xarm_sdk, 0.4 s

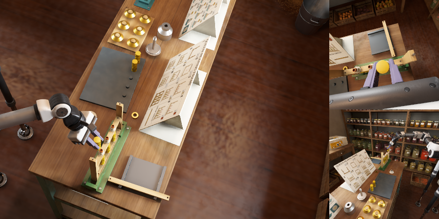R 777 -129 1047, 56 0 -83, -1 -100 0, 24. Base. Camera 1050 -661 2404, -6 49 -87, 94 32 12
arm.set_servo_cartesian([776.6, -128.8, 1047.0, 180.0, -34.2, -0.5])
arm.set_gripper_position(187)
base.move(0.0, 0.0, 0.0)

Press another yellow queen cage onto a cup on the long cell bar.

arm.set_servo_cartesian([789.0, -128.6, 1041.8, 179.9, -34.4, -0.5])
arm.set_gripper_position(114)
